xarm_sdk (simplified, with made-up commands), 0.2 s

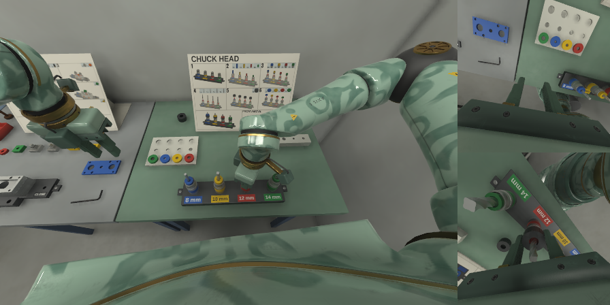R 302 -91 104, 0 -1 -100, -83 56 0, 40. L 372 275 217, 0 0 -100, -6 -100 0, 37. Base. Camera 123 -9 540, 54 -7 -84, -12 -99 0
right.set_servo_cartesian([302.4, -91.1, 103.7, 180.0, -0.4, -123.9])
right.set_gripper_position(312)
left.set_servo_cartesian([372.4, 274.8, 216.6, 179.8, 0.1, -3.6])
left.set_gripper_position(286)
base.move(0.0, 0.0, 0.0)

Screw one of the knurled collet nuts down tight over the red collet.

right.set_servo_cartesian([302.8, -91.0, 104.3, 180.2, 0.1, -150.9])
right.set_gripper_position(242)
left.set_servo_cartesian([372.4, 274.9, 216.5, 179.8, 0.1, -3.6])
base.move(0.0, 0.1, 0.0)
